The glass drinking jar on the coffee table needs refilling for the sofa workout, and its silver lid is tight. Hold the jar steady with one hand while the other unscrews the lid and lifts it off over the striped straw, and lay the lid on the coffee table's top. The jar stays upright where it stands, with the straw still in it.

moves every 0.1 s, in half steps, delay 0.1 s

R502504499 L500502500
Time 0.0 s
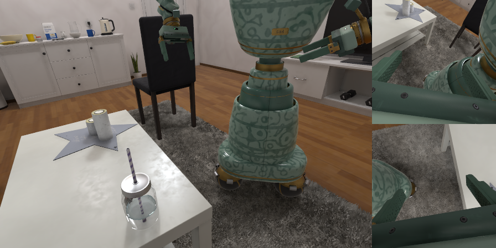C527 R492536464516586452415488449110e459423497 L592531423424542549550492586110e698493424

R502506499 L500504500
R500512500e506490494 L500512500e505502494
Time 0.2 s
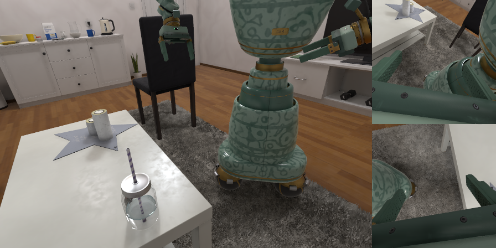C527 R492536464517586452415488449110e459423497 L592531423424542549550492586110e698493424

R500522500e505500490 L500522500e506512492
R501530497e504508486 L500530500e507520489
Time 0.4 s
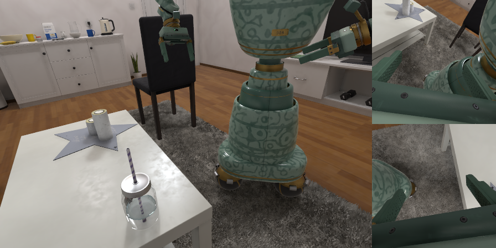C527 R491538464517586452415488449110e459425496 L592533423424542549550492586110e698495424

R502538499e503516482 L500538500e507528487
R502546499502500499500e502524480 L500546500502500499500e507534487
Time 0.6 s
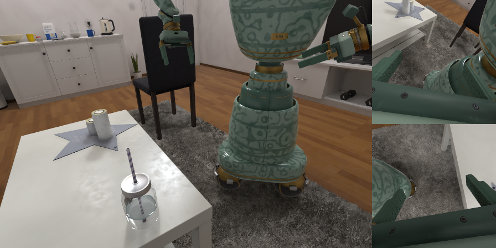C527 R491541464517586452415488449110e459427496 L592536423424542549550492586110e698497423

R501552497e500532481 L502554499e505538488
R502554499e498534482 L502554499e505538490
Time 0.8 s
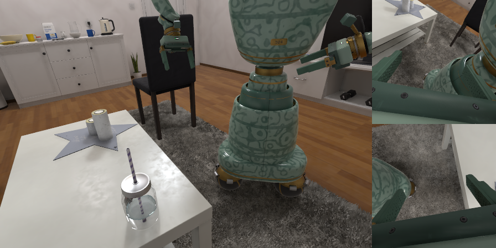C527 R492548464517586453415489449110e458435493 L592543423424542549550491586110e698504422

R503550501e500532481 L500550500e505536490
R500542500e502522479 L500542500e507532487
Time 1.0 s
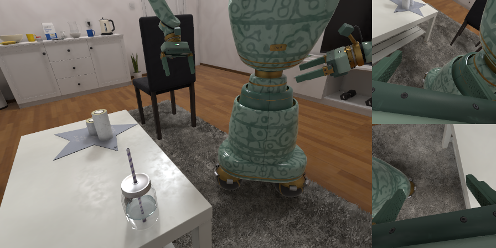C527 R492552464517586453415489449110e458438493 L592547423424542549550491586110e698507422

R500540500e503520476 L500540500e508532487
R502542499e501524477 L500542500e508534487
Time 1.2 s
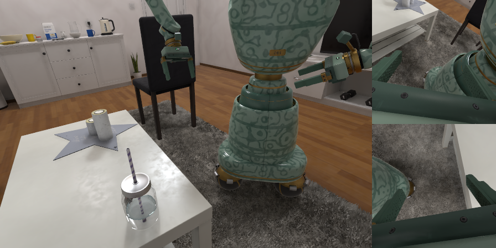C527 R491556464517586453415488449110e457442491 L592552423424542549550491586110e699511421

R501544497e501526477 L500544500e507534487
R502542499e500524475 L500542500e507532487
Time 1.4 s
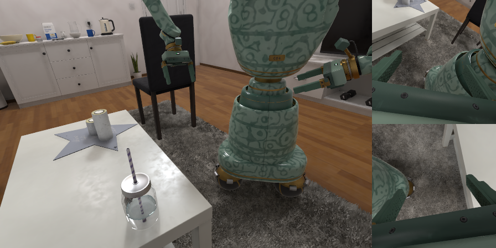C527 R492562464517586453415488449110e457449488 L592557423424542549550491586110e699518419

R503540501e500522475 L500540500e507532487
R500544500e500526475 L500542500e507534487
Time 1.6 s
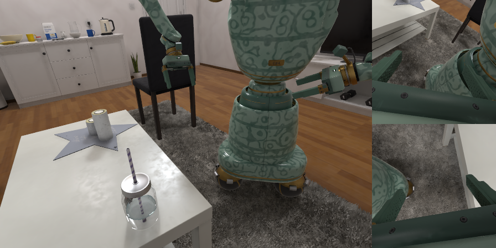C527 R492565464517586453415488449110e456452487 L592561423424542549550491586110e699520419

R500544500e500526473 L500542500e507534487
R502544499e500526473 L500544500e507534487
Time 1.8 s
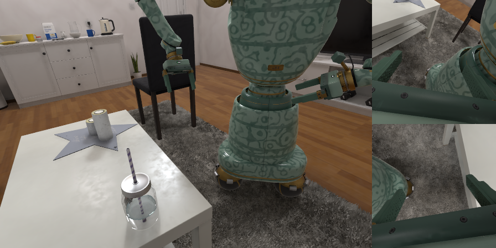C527 R491570464517587453415488449110e456457485 L592565423424542549550491586110e700525418

R502540499e500526473 L500542500e506532486
R502538499e502524472 L500538500e508532485
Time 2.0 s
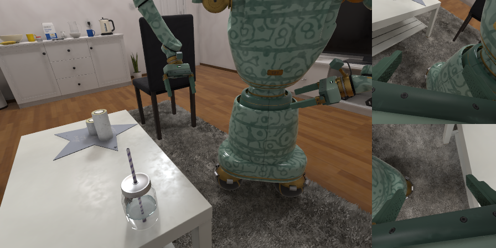C527 R492575464517587453415488449110e455464482 L591571423424542549550491586110e700531416

R500544500e500530473 L502544499e507534487
R500544500e499530471 L502544499e507534487
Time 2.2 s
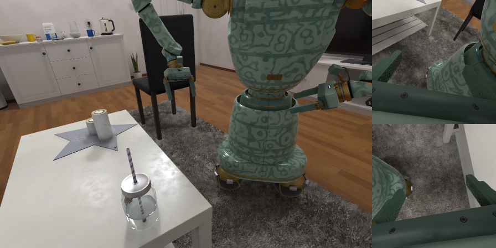C527 R492578464517586453415488449110e455466481 L592574423424542549550491586110e700534415

R501544502e499530471 L500544500e507534487
R503542501e499530471 L500542500e506534486
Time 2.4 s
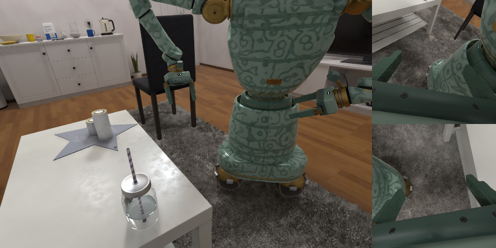C527 R491583464517587453415488449110e454471478 L592578423424542549550491586110e701538415

R502542499e499532469 L500542500e506534486
R500544500e497534471 L500544500e507534487
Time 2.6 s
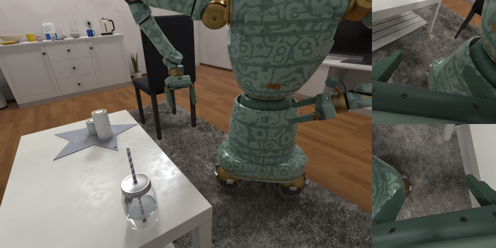C527 R492587464517587453415488449110e454477476 L592583423424542549550491586110e701543413

R500542500e497532471 L501540502e507532487
R500540500e497532471 L501538502e507532487
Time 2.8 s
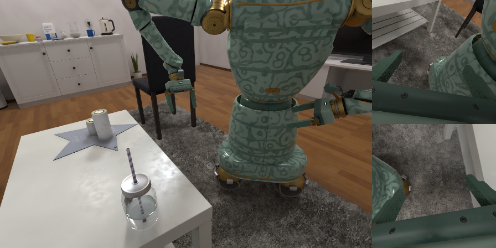C527 R492593464517587453415488449110e453485473 L592588423424542549550491586110e702549412

R502540499e497532470 L500540500e506532486
R500536500e498530467 L500536500e508530485
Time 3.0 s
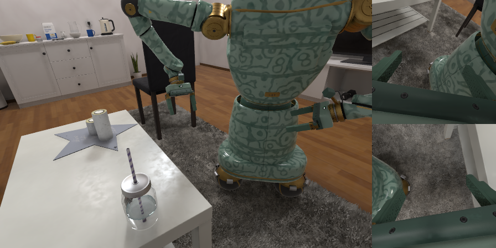C527 R492596464517587453415488449110e452487472 L592592423424542549550491586110e702552411

R500526500e500522466 L500526500498500501500e508524485
R500516500498500501500e500510475 L500516500e507512489
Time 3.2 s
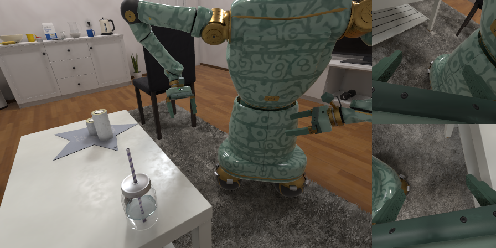C527 R492600464517587453415488449110e452494468 L591595423424542549550491586110e702557409

R500510500e502500485 Le505500494
R501506502
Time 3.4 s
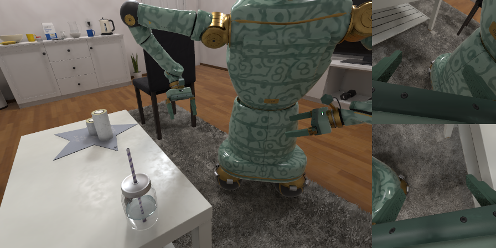C527 R492601464516586452415488449110e452495467 L592596423424542549550492586110e703558409

L502504499
hold
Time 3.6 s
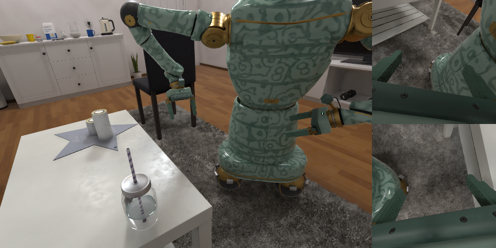C527 R492601464516586452415488449110e451495467 L592596423424542549550492586110e703558409

L500504500
hold
Re506480505
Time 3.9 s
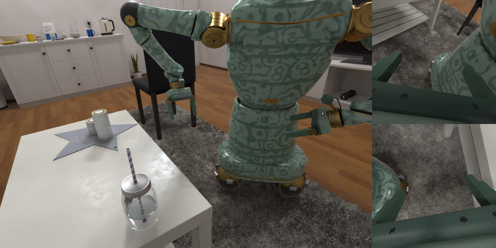C527 R492601464516586452415488449110e451495467 L592596423424542549550492586110e703558409

Re509474520
Re511472528
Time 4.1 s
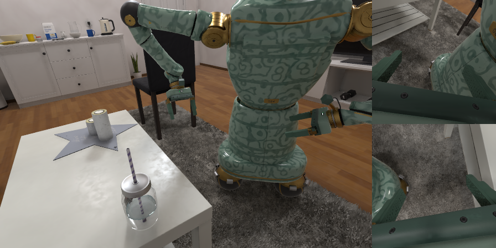C527 R492601464516586452415488449110e452495468 L592596423424542549550492586110e702558409

Re511468528
Re513470529
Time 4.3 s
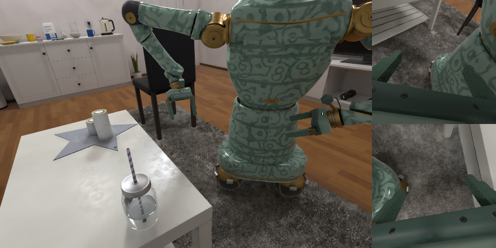C527 R492601464516586452415487449110e452493472 L592596423424542549550492586110e702558409

R503504501e513472529
Re514472531
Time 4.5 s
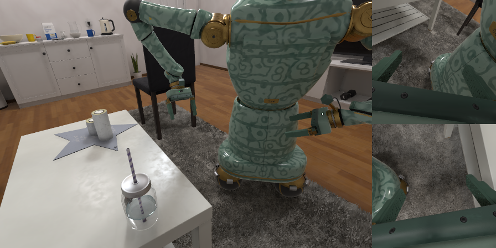C527 R492601464516586452415488449110e454491478 L592596423424542549550492586110e703558409

Re517470533
R500502500e519472534
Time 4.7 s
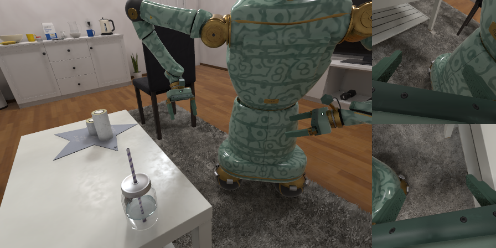C527 R492601464516586452415488449110e455490482 L592596423424542549550492586110e703558409

Re520472538
R499502496e522474535 L497502499
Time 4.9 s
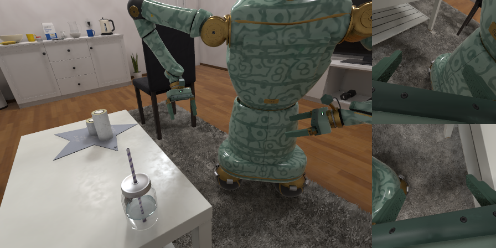C527 R492601464516586452415488449110e456489486 L592596423424542549550492586110e703558409

R494502481499500498500e517472520 L486504490501496502500
R487500460499502498500 L472506479501490504500
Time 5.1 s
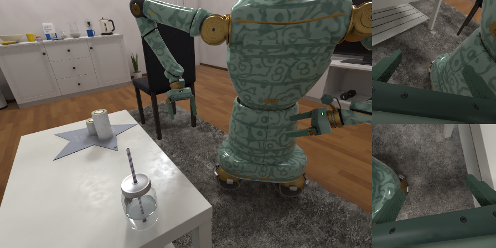C527 R491601463516586452415488449110e457488488 L591596422423542549550492586110e702559409

R485492440499504498500 L457506470501486504500
R485486425 L446506462499482504500
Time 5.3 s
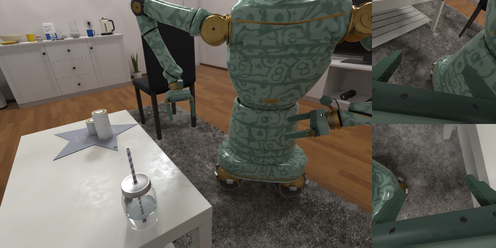C527 R490600459517586452414488450110e457487488 L588596420421541546548492588110e701560409

R481484412501502497500 L438504457500478506500
R478484404501502496500 L433506454501476508500
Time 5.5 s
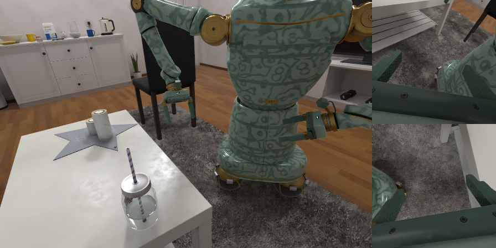C527 R488598449517586452414489451110e458484486 L581597415417539540540493591110e695566407

R476484403499502496500 L432506450501476508500
R471484402497502497500 L431506448500476506500
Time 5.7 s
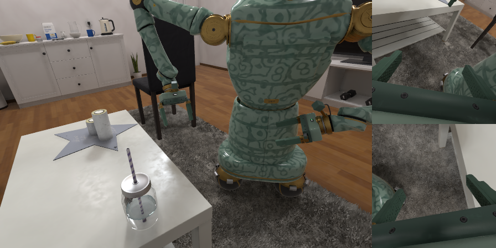C527 R486596441518586452413491451110e458484484 L575597411414537534534493594110e692568407

R469484401496498495500 L431506448498476507500
R465486402496496495500 L432506450498474507500
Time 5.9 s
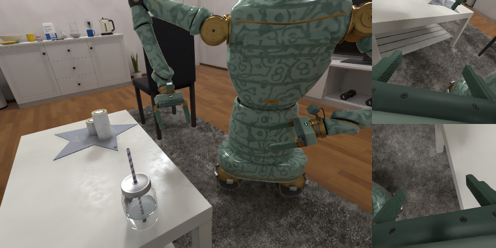C527 R483594430519585451413492452110e457483481 L567598406410535527526494596110e686572406

R464484405494496495500 L432506450498474507500
R462484405494494495500 L432508450498476507500
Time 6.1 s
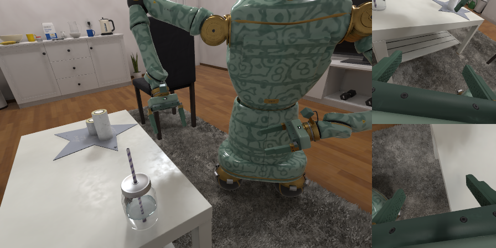C527 R479592419522584451413494451110e456485480 L559598401407532518517495598110e680576407

R459484404494492495500 L432508450498476507500
R458484406494490494500 L432508450498474507500
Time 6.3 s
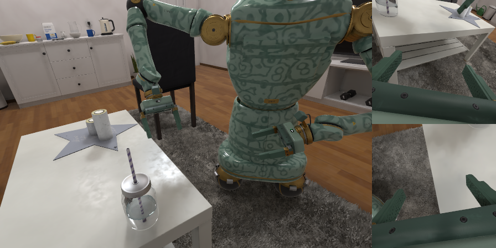C527 R475590409525583450414495449110e454490481 L551598395405530510509496600110e673580407

R457484409494486494500 L434506450496474508500
R455484409494486494500 L432506452495476506500e416536552
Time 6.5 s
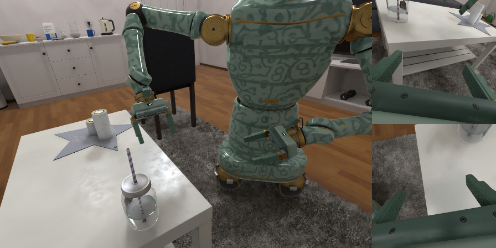C527 R469587395531581449417497444110e451503479 L542599388404527498497497600110e662585412

R456486407493484492500 L433506454495476506500e406532561
R457486409493482492500 L433508454497474505500e406522555
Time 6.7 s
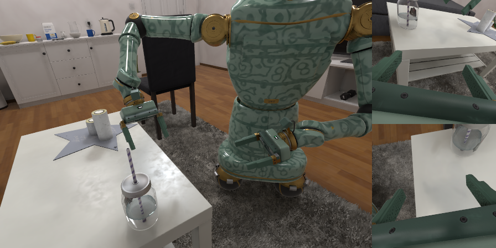C527 R464585385536578449420498439110e450515476 L534599383404524490489498599110e652589417

R457486409493482492500 L431508455497474505500e401512550
R461486410494482494500 L432506458495476506500e397504551
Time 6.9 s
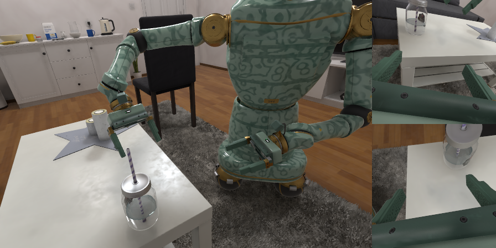C527 R460583378542576450424499435110e450522473 L529599379404523483482499598110e647589419

R475488415496484495500 L439506465497482505500e410496535
R489490426497486497500 L445506473499488503500e428490512
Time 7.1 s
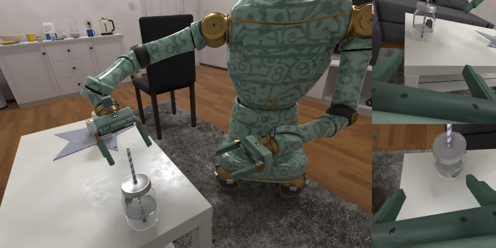C527 R456581368548573451429500430110e452535463 L521600375405520474474500596110e636590423

R503494442497490499500 L457504482e448488500
R510498459498494501500 L469502489e463490497
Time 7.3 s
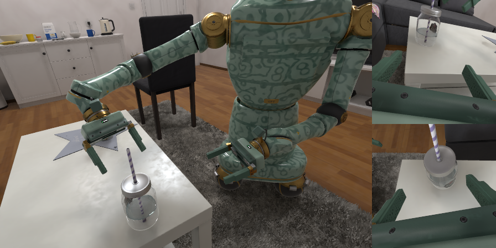C527 R454579358553571454434501425110e456541448 L513600371407519470469499595110e627588423

R508500479498498501500 L486502494
hold
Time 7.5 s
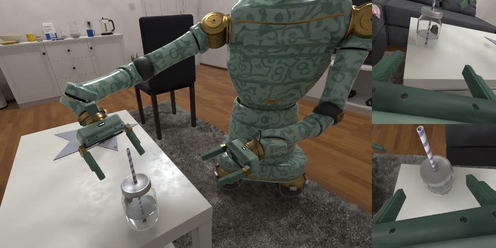C527 R455579355554570454435501424110e457542445 L511600370407519469469500595110e625587422

hold
hold
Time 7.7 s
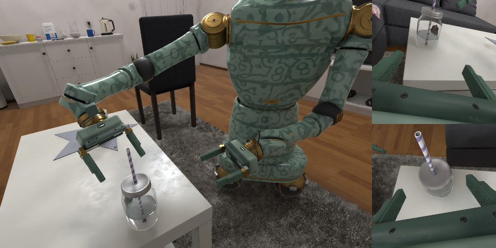C527 R456579354554570454435500424110e457542444 L511600370407519469469500595110e625587422

hold
hold
R499504503 L498504501
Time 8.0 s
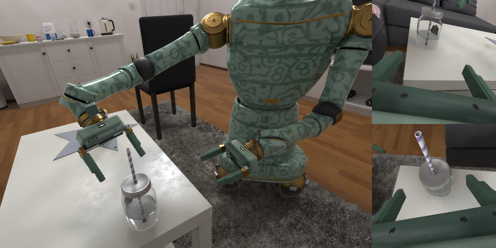C527 R456579354554570454435500424110e457542445 L511600370407519469469500595110e625587422

hold
R499502503 L498504501
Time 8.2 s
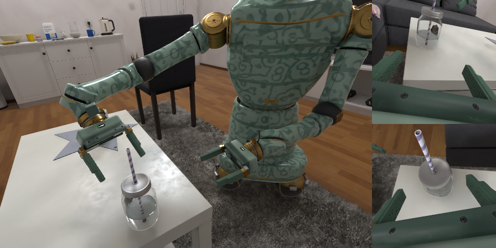C527 R456579354554570454435500424110e457542445 L511600370407519469469500595110e625587422

hold
hold
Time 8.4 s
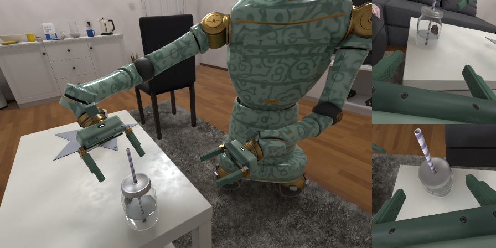C527 R455579354554570454435500424110e457542445 L511600370407519469469500595110e625587422

R502502499501500502500
R510506491504500505500
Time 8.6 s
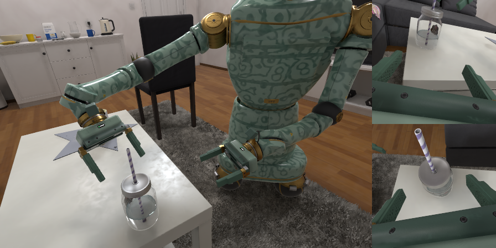C527 R456579354554571454435500424110e457542445 L511600370407519469469500595110e625587422

R519512481507500508500
R528518475513500515500
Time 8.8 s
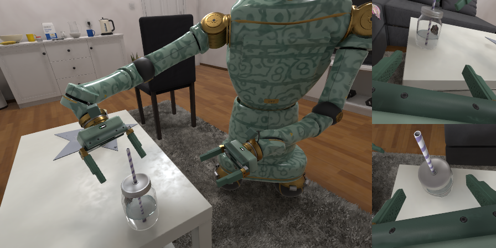C527 R457580353552573455435500424110e458542444 L511600370407519469469500595110e625587422

R529522472517500522500
R524524476517500522500
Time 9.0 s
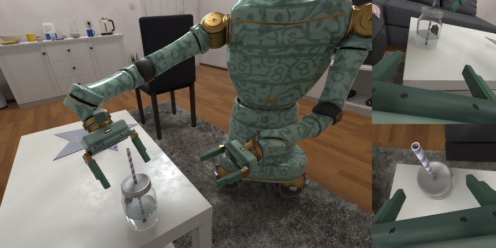C527 R460582350547578460435500424110e459542441 L511600370407519469469500595110e625587422

R517526482514500519500
R513522489508500512500
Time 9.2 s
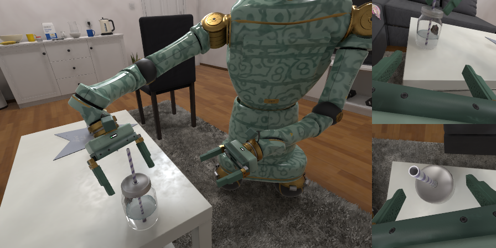C527 R463585347541584465435500424110e460542437 L511600370407519469469500595110e625587422

R510516493
R505510496
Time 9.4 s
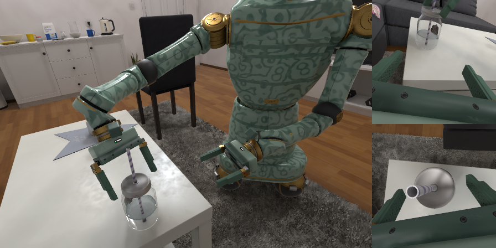C527 R464587346538587467435500424110e461542435 L511600370407519469469500595110e625587422

hold
hold
